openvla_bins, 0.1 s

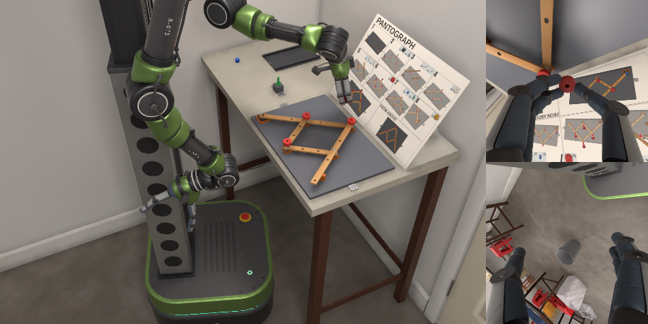R -219 161 1519, -48 73 49, 87 36 33, 126, tips 0 -75 146, 12 74 147, -12 74 147. L 321 -201 1612, 28 77 58, 16 -63 76, 16, tips 0 19 144, 12 -16 147, -12 -12 145. Base. Camera 1869, -4 -73 -69

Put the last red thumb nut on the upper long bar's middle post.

128 128 128 128 128 128 255 128 128 128 128 128 128 128 128 128 123 142 113 130 113 123 1 128 128 128 128 128 128 128 128 128 128 128 128
